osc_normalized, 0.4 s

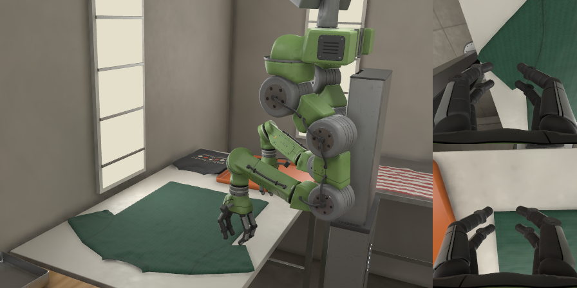R 267 -315 75, -7 -1 -100, 0 100 -1, 40, tips 18 -28 147, 18 27 147, -18 27 147, -18 -27 147. L 219 161 94, 0 0 -100, 98 -20 0, 40, tips 18 28 147, 18 -28 147, -18 -28 147, -18 28 147. Base. Camera -254 1373 779, 40 -87 -28, -90 -42 3

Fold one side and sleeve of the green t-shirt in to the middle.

[0.007, 0.039, -0.041, 0.007, 0.012, 0.001, 0.37, 0.000, 0.000, 0.000, 0.000, 0.000, 0.000, 0.000, 0.000, 0.000, 0.000, 0.000, 0.000, -0.118, 0.062, -0.127, -0.003, -0.001, 0.222, 0.36, 0.000, 0.000, 0.000, 0.000, 0.000, 0.000, 0.000, 0.000, 0.000, 0.000, 0.000, 0.000, 0.000, 0.000, 0.000]
